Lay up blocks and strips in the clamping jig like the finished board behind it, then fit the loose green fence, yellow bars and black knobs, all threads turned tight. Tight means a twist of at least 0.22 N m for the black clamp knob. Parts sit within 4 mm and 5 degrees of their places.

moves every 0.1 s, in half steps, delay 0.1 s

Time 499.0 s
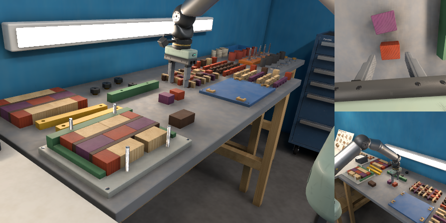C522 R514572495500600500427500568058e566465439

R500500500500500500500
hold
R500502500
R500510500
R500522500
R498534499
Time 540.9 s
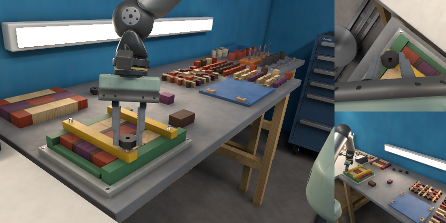C522 R485566370498595469400499503032e552452405

R498502504500586500500
R500502504498566499500
R501502503498538499500
R501502503
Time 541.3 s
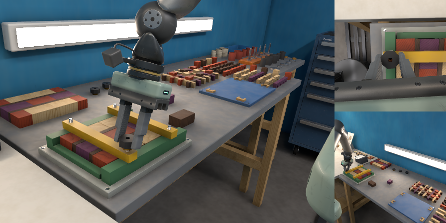C522 R485566371482595475418499557032e557445397

hold
hold
R501502503500500500512
hold
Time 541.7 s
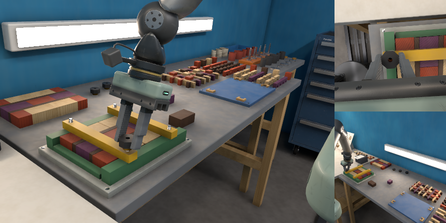C522 R485566371481595475420499559037e558445396

hold
hold
R500500500500488500500
R500500500501468498500
R500500500504444497500
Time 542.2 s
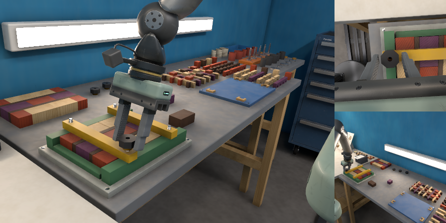C522 R485566371482595475417499556044e557445397

R500502500508422497500
R500502500513410497500e472526506
R500502500518406500500
R501502498521406503500
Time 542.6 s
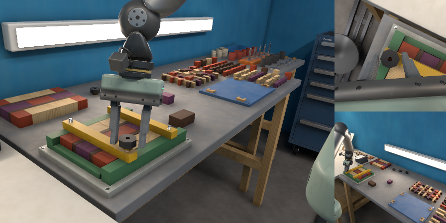C522 R485566371496597474401499514044e553450401

R502502501522408506500
R502502501518408509500
R500502500514408512500
R501502503510408512500
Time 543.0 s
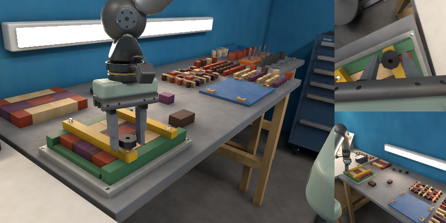C522 R485567371506600493422500437044e549452398

R502500501505408512500
R501500498503408508500
R500500500501408503500
R500500500500430500500
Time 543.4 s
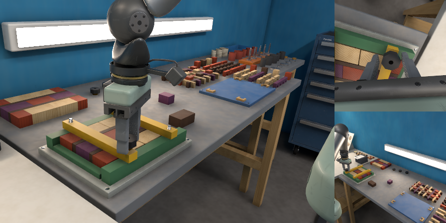C522 R486567371500600500482500402044e550453401

R500500500500466500500
R500500500500492500460
R500500500500500500460
R500500500500502500467
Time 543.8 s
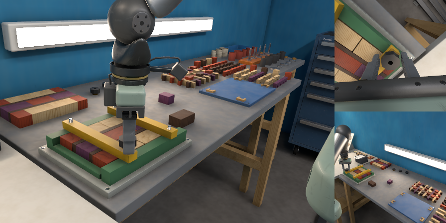C522 R486567371500600500515500401033e550454405

hold
R500500500500528500500
R500500500500574500500
R499500502500606500500e503482457
